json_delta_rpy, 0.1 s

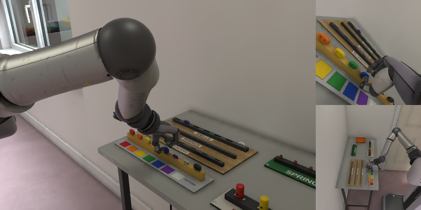R 468 -162 817, 10 0 -99, 99 -4 10, 5, tips 14 27 90, 15 53 92, 5 36 62, -8 33 55. Base. Camera 8 -771 1265, 54 75 -38, 80 -60 -5

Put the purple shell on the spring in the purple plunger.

{"arm": {"position": {"x": 2.6, "y": 1.9, "z": 3.0}, "grip": 0.07}}
